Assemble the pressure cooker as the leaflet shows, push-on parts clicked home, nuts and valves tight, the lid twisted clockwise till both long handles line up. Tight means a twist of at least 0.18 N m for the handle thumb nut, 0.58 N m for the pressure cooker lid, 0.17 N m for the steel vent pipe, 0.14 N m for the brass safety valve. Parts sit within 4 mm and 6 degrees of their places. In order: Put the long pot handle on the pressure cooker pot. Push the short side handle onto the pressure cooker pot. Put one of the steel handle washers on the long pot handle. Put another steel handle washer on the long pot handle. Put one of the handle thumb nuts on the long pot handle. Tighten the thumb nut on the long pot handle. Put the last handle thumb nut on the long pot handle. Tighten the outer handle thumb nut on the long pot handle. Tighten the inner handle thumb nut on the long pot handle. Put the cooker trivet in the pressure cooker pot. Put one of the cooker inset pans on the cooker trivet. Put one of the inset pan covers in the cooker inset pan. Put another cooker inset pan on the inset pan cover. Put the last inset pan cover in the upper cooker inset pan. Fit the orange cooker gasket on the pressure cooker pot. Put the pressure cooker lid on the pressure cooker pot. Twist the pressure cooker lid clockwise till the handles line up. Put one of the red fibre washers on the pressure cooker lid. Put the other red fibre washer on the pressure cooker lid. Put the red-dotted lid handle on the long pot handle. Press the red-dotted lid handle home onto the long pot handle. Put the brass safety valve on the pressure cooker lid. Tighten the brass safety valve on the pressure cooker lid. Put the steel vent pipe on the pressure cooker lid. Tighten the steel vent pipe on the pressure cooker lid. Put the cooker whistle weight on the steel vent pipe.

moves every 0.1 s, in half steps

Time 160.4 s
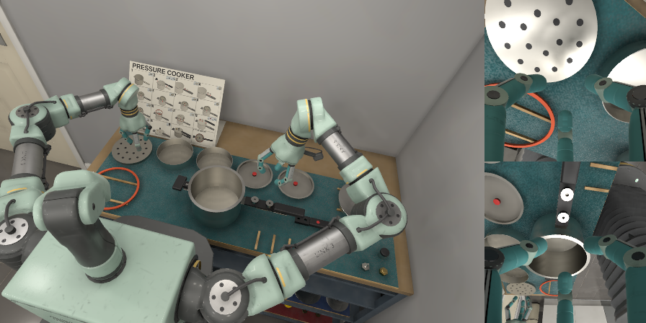C550 R539675386476597499442485420046t500469646i527516647m474515646e586639327 L417717452499600499568501573055t500536647i531482647m470482647e368651403

Lt500526500i523487500m476486500
Lt500527500i526485500m474485500
Lt500530500i524486500m474485500
Lt500529497i522488498m478487498
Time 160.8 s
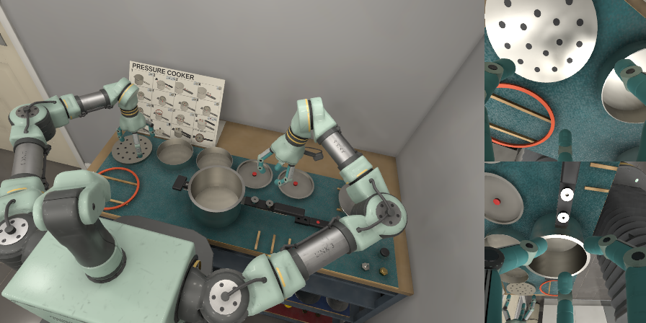C550 R539675386476597499442485420046t500469646i527516647m474515646e586639327 L417717452499600499568501573126t500571648i561465648m438464648e368651403

Lt500528491i524486491m476487491
Lt500526486i525485485m476486485
Lt500524483i525485483m475486483
L498498499500498500500t500503499i501500501m499499501
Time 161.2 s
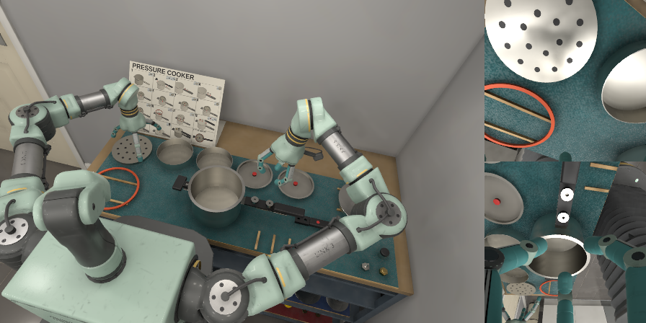C550 R539675386476597499442485420046t500469646i527516647m474515646e586639327 L417717452499600499568501573142t500604632i590448633m410448633e368651403

L489500505500486500500t500493505i495503504m505503504
L479504513500470500500t500497502i498502501m503501501
L468508522503450499500i503498496
L461512529503436499500
